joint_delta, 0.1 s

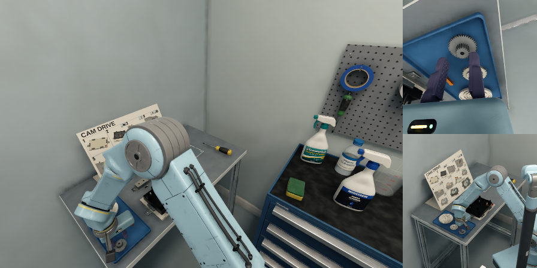R joints -24 38 21 110 -34 42 28, 435 304 45, 0 0 -100, -35 94 0, 32. Torso joints 523. Base. Camera 23 151 682, 79 -31 -53, -37 -93 0

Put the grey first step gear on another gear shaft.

R499504498500499495502500 B500500500
